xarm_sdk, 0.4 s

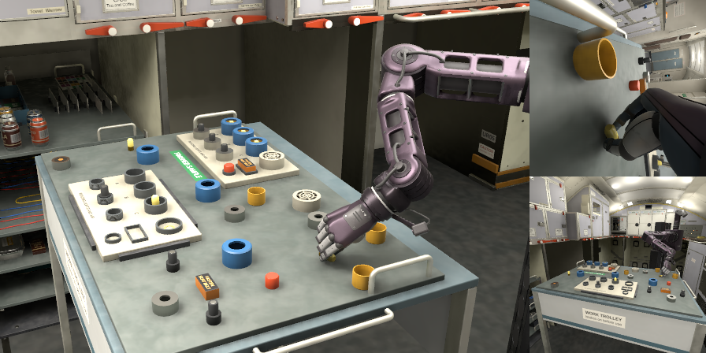R 259 -587 825, -36 -44 -82, 77 -64 0, 5, tips 12 26 104, 13 52 106, 5 36 63, -8 34 56, -18 33 50. Base. Camera 1294 -546 1438, -90 -14 -41, -15 99 0
arm.set_servo_cartesian([259.5, -586.6, 824.6, 179.8, 34.4, 50.5])
arm.set_gripper_position(52)
arm.move_thumb(12.2, 26.4, 104.5)
arm.move_index(12.9, 51.5, 105.7)
arm.move_middle(5.2, 36.4, 62.5)
arm.move_ring(-8.3, 33.6, 55.6)
arm.move_little(-18.1, 32.8, 50.3)
base.move(0.0, 0.0, 0.0)

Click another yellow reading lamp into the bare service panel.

arm.set_servo_cartesian([259.2, -587.0, 836.4, 179.8, 34.4, 50.5])
arm.set_gripper_position(0)
arm.move_thumb(14.2, 37.3, 101.1)
arm.move_index(14.9, 40.0, 101.9)
arm.move_middle(5.2, 36.4, 59.5)
arm.move_ring(-8.3, 33.6, 52.5)
arm.move_little(-17.6, 32.8, 48.8)
